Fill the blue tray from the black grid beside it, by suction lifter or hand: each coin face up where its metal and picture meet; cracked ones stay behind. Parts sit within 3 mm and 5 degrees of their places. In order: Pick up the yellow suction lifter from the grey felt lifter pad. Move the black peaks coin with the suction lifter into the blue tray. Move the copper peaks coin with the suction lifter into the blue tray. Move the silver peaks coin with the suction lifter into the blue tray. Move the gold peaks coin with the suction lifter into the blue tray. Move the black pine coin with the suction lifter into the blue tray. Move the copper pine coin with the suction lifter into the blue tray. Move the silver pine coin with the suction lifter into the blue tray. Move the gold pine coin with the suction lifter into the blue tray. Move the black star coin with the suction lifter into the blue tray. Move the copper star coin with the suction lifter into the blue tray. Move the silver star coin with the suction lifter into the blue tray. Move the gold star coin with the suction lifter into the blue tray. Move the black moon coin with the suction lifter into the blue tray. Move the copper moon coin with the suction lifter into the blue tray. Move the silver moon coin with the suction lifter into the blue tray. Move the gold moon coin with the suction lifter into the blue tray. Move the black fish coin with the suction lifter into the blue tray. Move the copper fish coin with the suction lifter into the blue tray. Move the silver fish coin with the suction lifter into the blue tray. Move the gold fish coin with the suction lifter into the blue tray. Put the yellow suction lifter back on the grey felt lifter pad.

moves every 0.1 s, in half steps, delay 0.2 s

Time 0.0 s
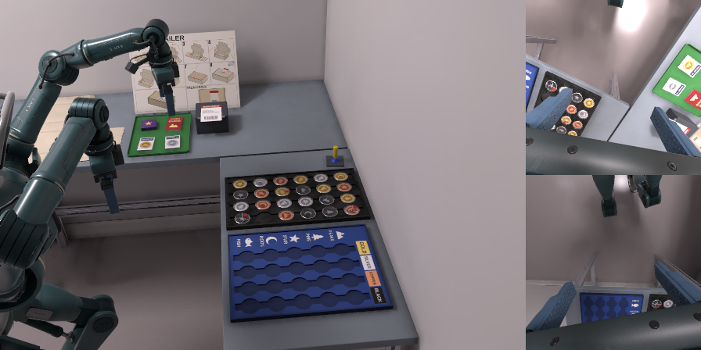C537 R405689478500600501466499594110e389654406 L423690579500600500466501594110e351658580

hold
R500498500 L500496500
R500488500e500488500 L500488500e500488500
R500478500e500476500 L500478500e500476500
R500466500e500464500 L500468500e500464502
R500458500e500458500 L500458500e500460500
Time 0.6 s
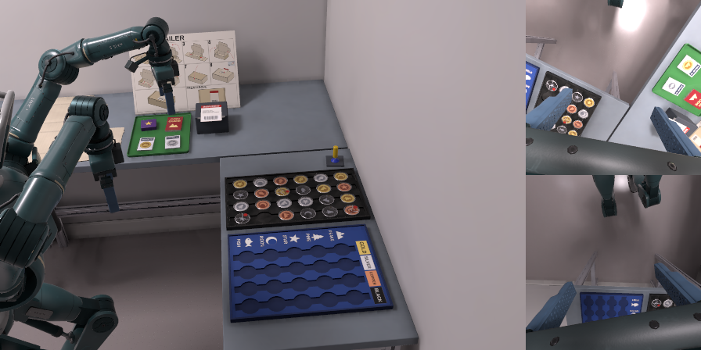C537 R405687478500600501466499594110e389652406 L423688579500600500466501594110e351656580

R500448500e500456502 L500448500e503456497
R500448500e500456502 L500446500e503458495
R500454500e500458502 L500454500e503458497
R500458500e500458500 L500458500e500458500
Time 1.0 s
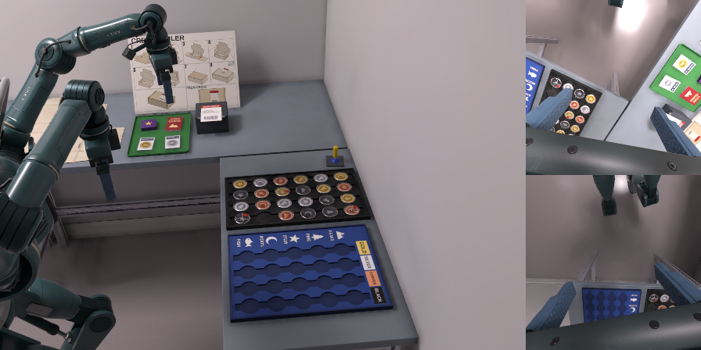C537 R405676478500600501466499594110e389643407 L423677579500600500466501594110e351647580

R500458500e500458500 L500458500e500458500
R500460500e500458500 L500460500e500458502
R500460500e500458500 L500460500e500458500
R500458500e500458500 L500458500e500458500
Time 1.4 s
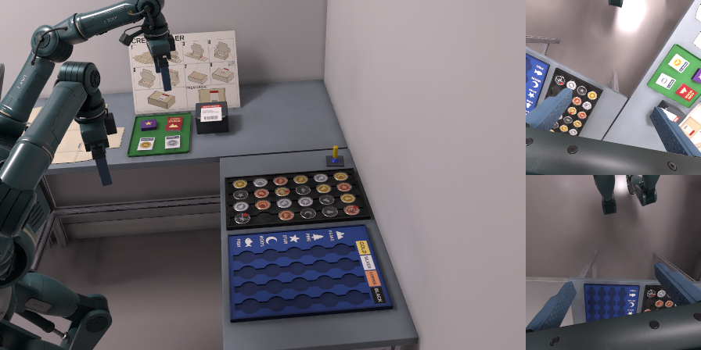C537 R405666478500600501466499594110e389634407 L423667579500600500466501594110e351638580

R500460500e500458500 L500458500e500458500
R500460500e500458500 L500460500e500458500
R500458500e500458500 L500458500e500458500
R500458500e500458500 L500458500e500458500
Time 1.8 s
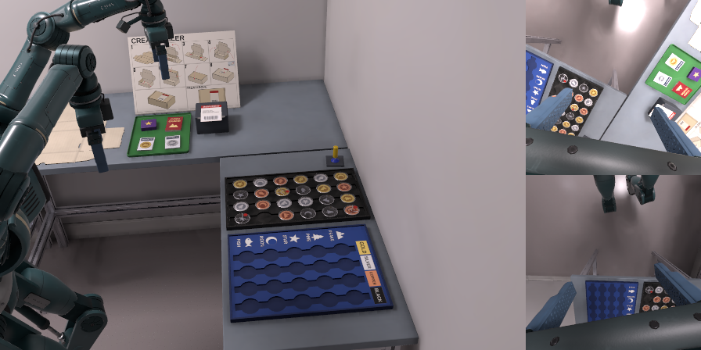C537 R405659478500600501466499594110e388625407 L423659579500600500466501594110e351629580

R500460500e502458500 L500460500e500458502
R500460500e502458500 L500460500e500458502
R500456500e500458500 L500456500e500458500
R500456500e500458500 L500458500e500458500
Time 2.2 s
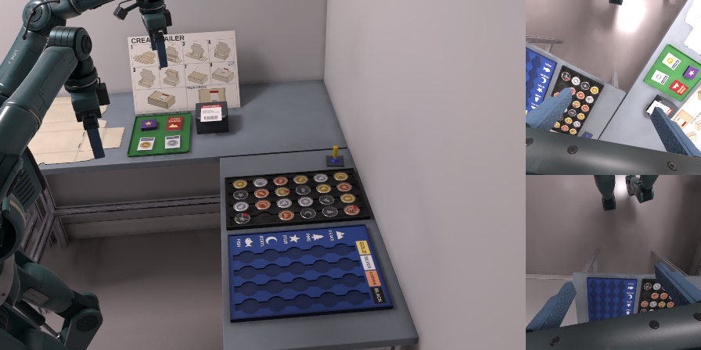C537 R405650478500600501466499594110e389616407 L423651579500600500466501594110e351620580

R500458500e500458500 L500460500e500458500
R500466500e500460498 L500464500e497458503
R500474500e501464496 L500472500e497462505
R500486500e500478498 L500484500e497476503
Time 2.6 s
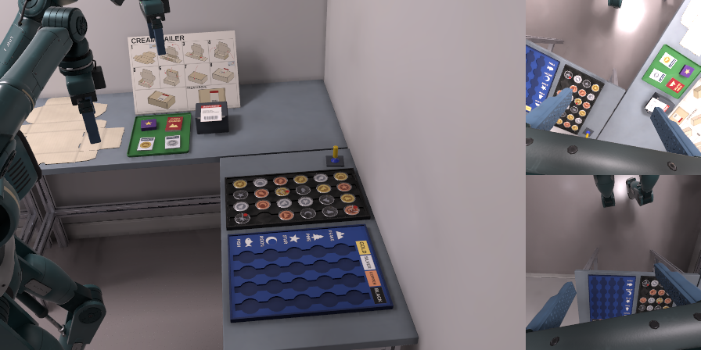C537 R405641478500600501466499594110e389607407 L423642579500600500466501594110e351611580

hold
hold
hold
hold
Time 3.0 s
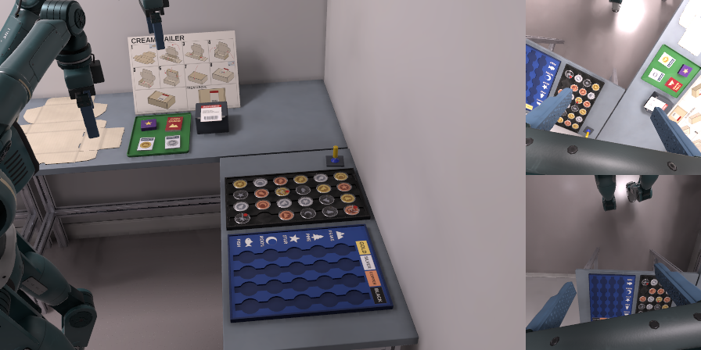C537 R405640478500600501466499594110e389604406 L423640579500600500466501594110e350608580

hold
L500500500 B505499497
B514497490
B525495482
B536493474
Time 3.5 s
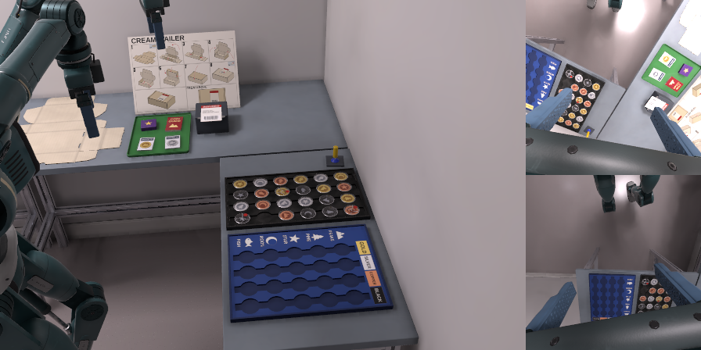C537 R406639477501600501467499594110e390604406 L425640578501600500467501594110e354608580

B545490468
B553488462
B559487458
B564486454
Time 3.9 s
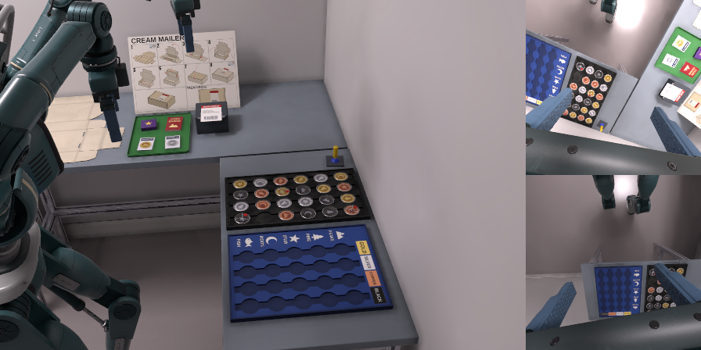C537 R424639471500600501475499597110e401604402 L452640571500600499476501597110e380608579

B567485452
B566485452
B566484453
B562485455
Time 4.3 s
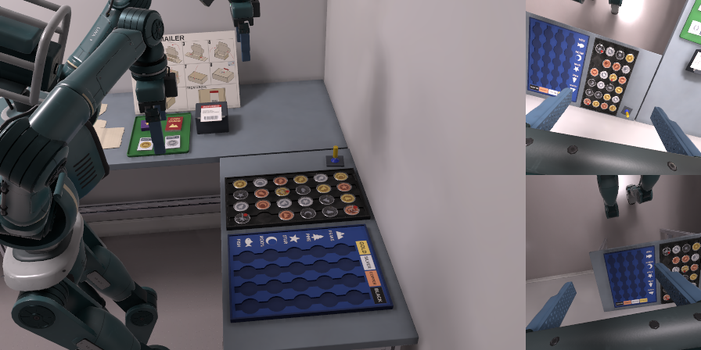C537 R453639457500600501491499600110e417604394 L496640551500600499491501600110e421608572

B558487458
B552489463
B544491469
B535492475
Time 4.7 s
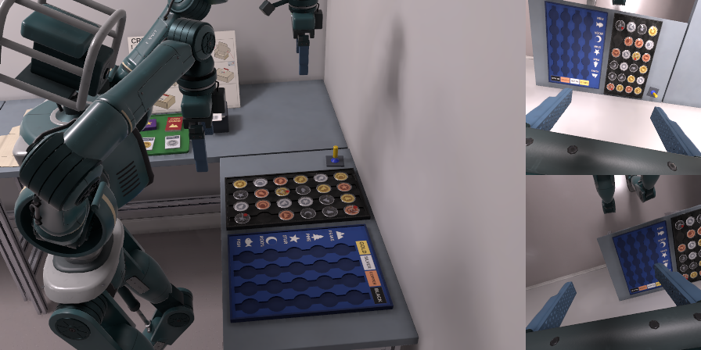C537 R471640445500600501502499600110e430604385 L524640534500600500502500600110e457608561

B525495482
R496498501 B514497490
hold
hold
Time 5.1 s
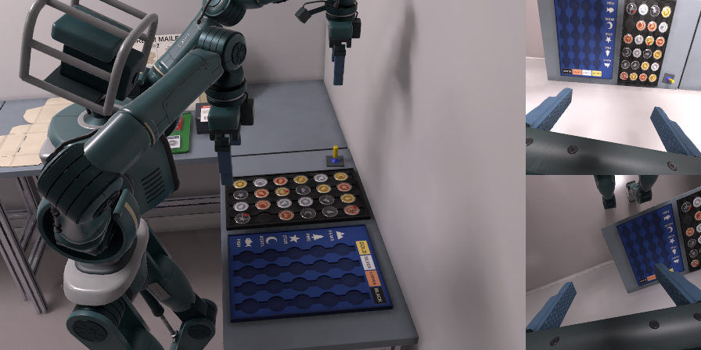C537 R480640438500600501507499600110e436604380 L538640523500600500508500600110e472608554

hold
hold
hold
hold
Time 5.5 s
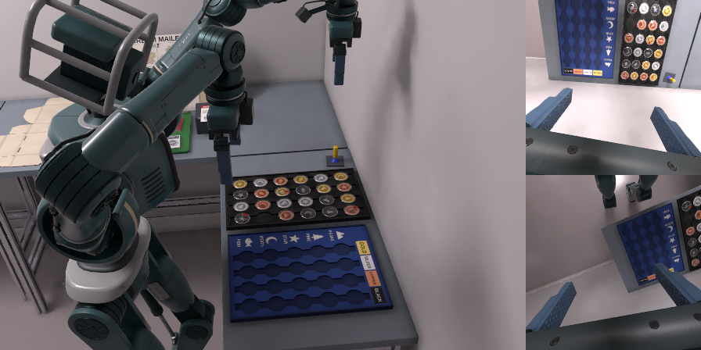C537 R479639438500600501507499600110e436604380 L537640523500600499508501600110e472608554

hold
E501501
E516516
E543545
E574578
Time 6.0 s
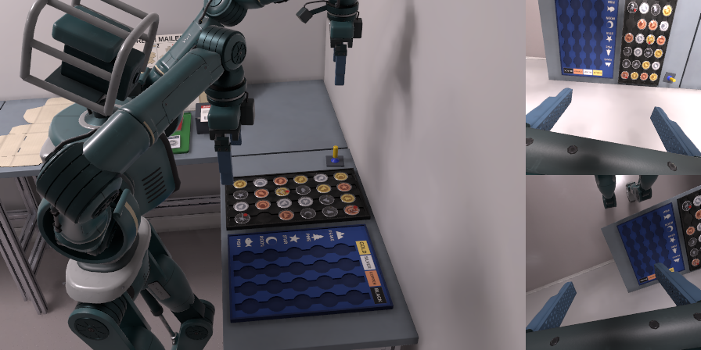C537 R480639438500600501507499600110e436604380 L538640523500600499508501600110e472608554

E596601
E600605
E584588
E553555
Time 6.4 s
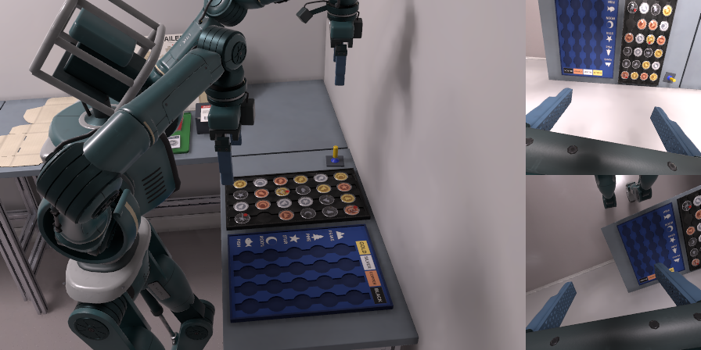C537 R480639438500600501507499600110e436604380 L538640523500600499508501600110e472608554

hold
hold
hold
hold
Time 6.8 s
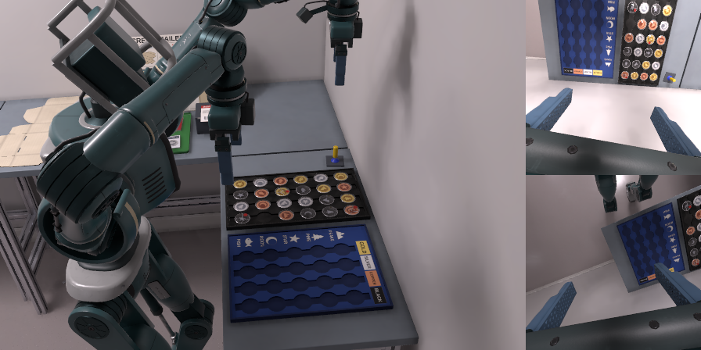C537 R480639438500600501507499600110e436604380 L538640523500600499508501600110e472608554

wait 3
B507499500
B514499500
B515499500
hold
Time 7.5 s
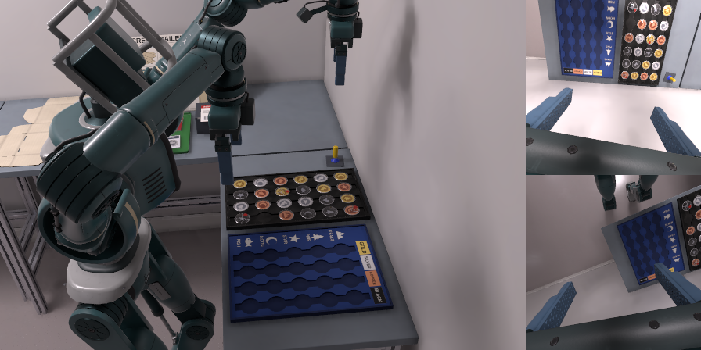C537 R481639438501600501507499600110e438604379 L540640523501600499508501600110e475608554

hold
hold
hold
hold
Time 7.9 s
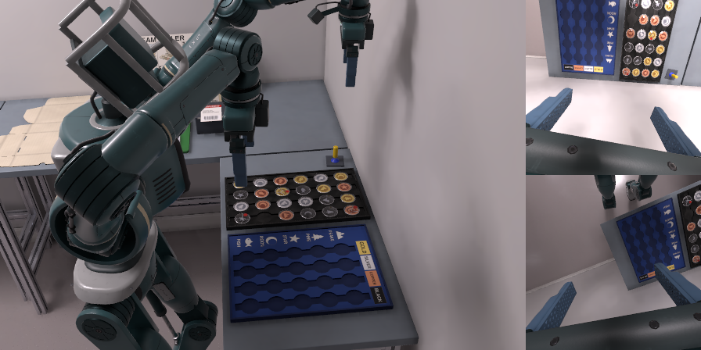C537 R484639437500600501507499600110e440604379 L542640523500600499508501600110e477608553

hold
hold
hold
hold
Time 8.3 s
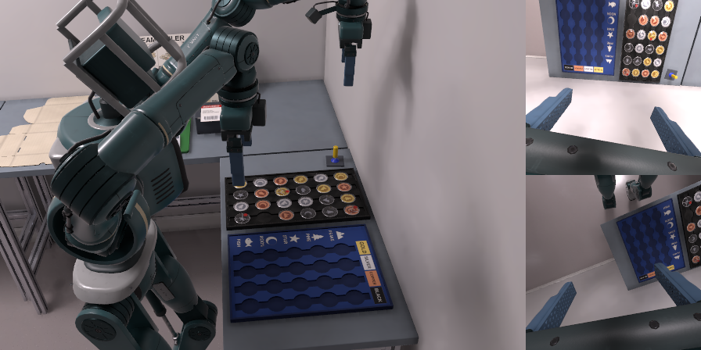C537 R484639437500600501507499600110e440604379 L542640523500600499508501600110e477608553

hold
L500520506500496500460
L501540513500490500460e505518536
L504566523500488500460e512534558
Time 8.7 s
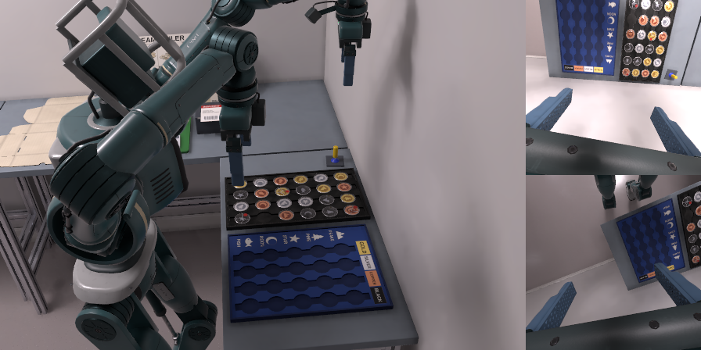C537 R484639437500600501507499600110e440604379 L542640523500600499508501600110e477608554

L506582530500486500460
L504594534500486500462
L503600536500486500500e505544558
L503600537500486500500
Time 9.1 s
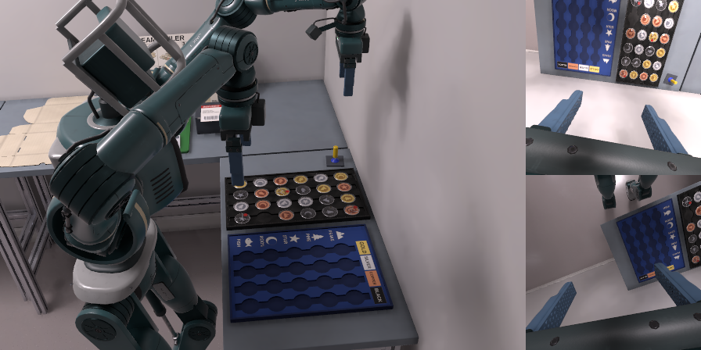C537 R484639437500600501507499600110e440604379 L543655528500600500498500600074e478615566

L506600541500486500500e506552552
L506598541500486500500e507554548
L505598543500486500500e503550542
L505596543500486500500e502550539
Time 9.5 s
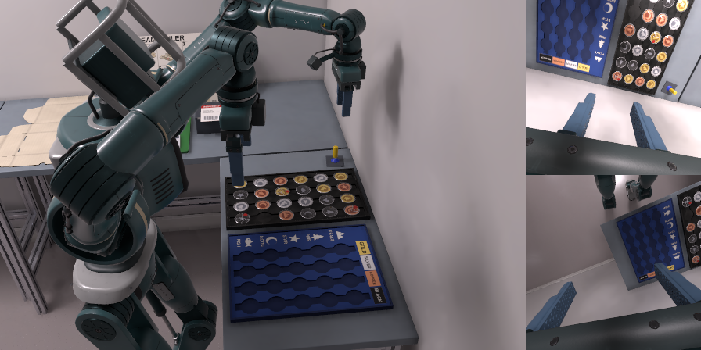C537 R484639437500600501507499600110e440604379 L544679537500600500486500599049e480626577

L505598547500486500500e502558539
L506596550500486500500e498550533
L506594550500486500500
L505592553500486500500
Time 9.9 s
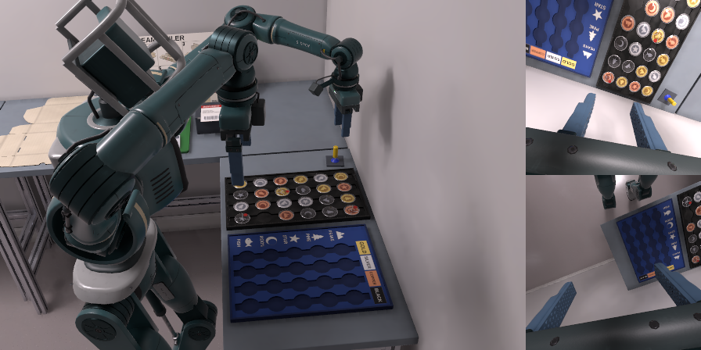C537 R484639437500600501507499600110e440604379 L545700547500600500476500597049e480637585

L505588558500486500500e495556528
L507586560500486500500e494554526
L509586566501486498500e495546519
L509580570501486498500e494538515
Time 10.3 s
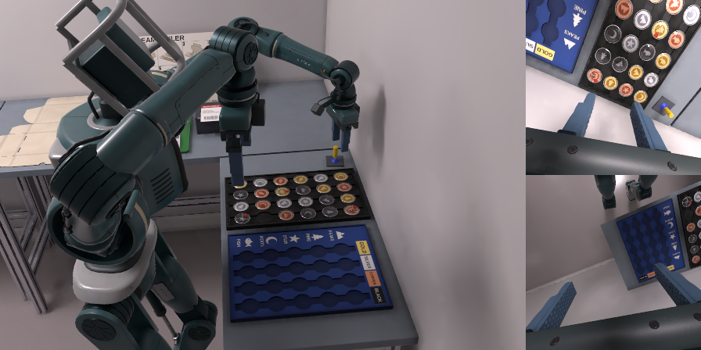C537 R484639437500600501507499600110e440604379 L546717557499600500467500595049e479647590

L508576574500486500500e496536511
L509568581500486500500e500532506
L509562587500486500500
L510550592500486500500
